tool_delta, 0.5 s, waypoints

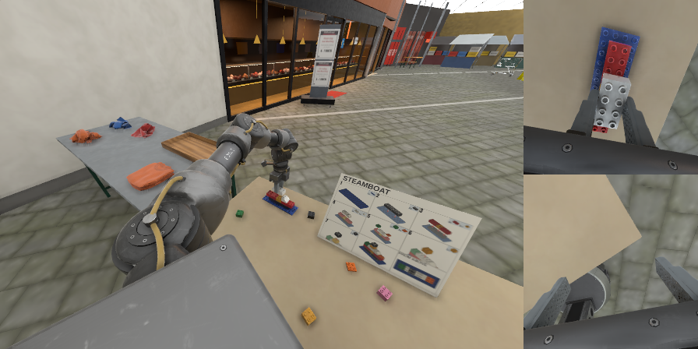R 584 529 -178, 0 100 0, 55 0 -83, 110. L 88 594 690, 0 100 0, 62 0 78, 31. Base. Head 56 36. Camera 692, 0 59 81, 100 0 0

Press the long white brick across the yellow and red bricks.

R500500500 L503499523501500500491 B500500500
